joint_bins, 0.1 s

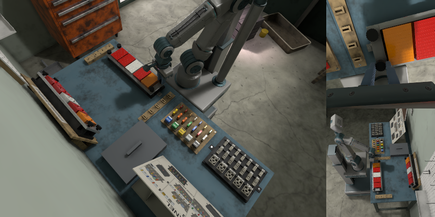R joints 28 -23 17 142 7 61 171, 276 -24 79, 0 0 -100, -14 -99 0, 23. Torso joints 366. Base. Camera 713 377 873, -36 -30 -88, -71 70 5

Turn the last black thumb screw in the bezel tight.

117 129 120 128 124 128 89 89 128 128 128 128
